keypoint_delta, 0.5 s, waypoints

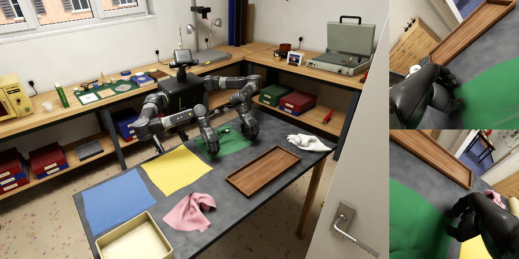R 40 776 991, 0 100 1, 47 1 -88, 28, tips 15 27 124, 21 70 125, 4 69 125, -13 70 121, -28 72 109. L 244 776 1097, 0 100 0, -55 0 84, 35, tips 15 -21 125, 21 -71 126, 4 -72 125, -13 -72 122, -28 -73 109. Base. Camera 823, -4 54 84, 100 8 0

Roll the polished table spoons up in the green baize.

R483525500498499504502499496t500498500i500499500m500499500r500500500l500500500 L499524500506500492488501507t500498500i500502499m500503500r500503500l500501500 B500500500
